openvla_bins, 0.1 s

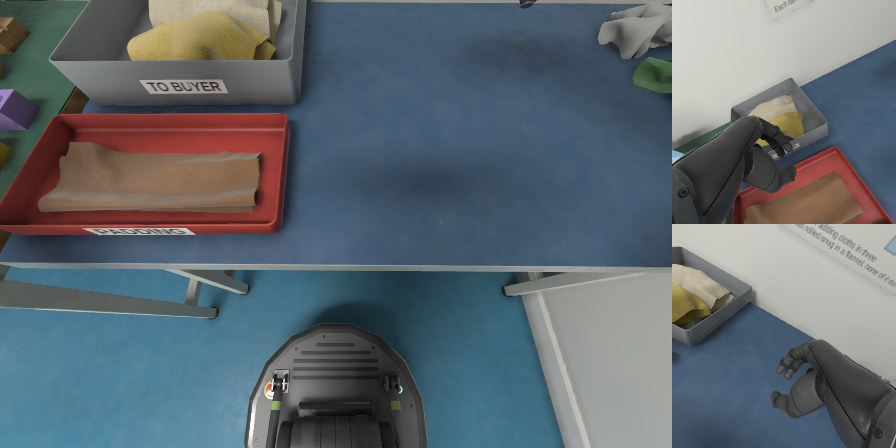R 181 -234 222, -21 38 90, -1 -92 39, 26, tips 15 26 124, 24 68 125, 6 67 125, -10 40 66, -21 39 60. L -199 -196 175, 26 38 89, 1 92 -39, 20, tips 15 -29 124, 24 -64 126, 7 -64 126, -10 -40 66, -22 -39 59. Base. Head 0 45. Camera 1086, 0 -39 -92

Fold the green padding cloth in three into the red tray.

128 128 128 128 128 128 69 128 128 128 128 128 128 128 128 128 128 128 128 128 128 128 128 128 128 128 128 128 53 128 128 128 128 128 128 128 128 128 128 128 128 128 128 128 131 106 128 128 128
